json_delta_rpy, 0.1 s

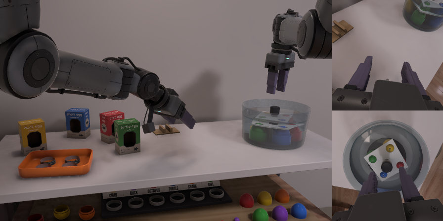R 560 -424 184, 9 0 -100, 42 -91 3, 46. L 488 -73 113, 45 -62 -64, -81 -59 0, 61. Base. Camera -351 161 371, 94 -21 -25, -22 -98 0

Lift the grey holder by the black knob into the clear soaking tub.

{"right": {"position": {"x": 0.2, "y": -0.1, "z": 11.1}, "rotation": {"roll": -0.1, "pitch": -3.0, "yaw": 0.0}}}
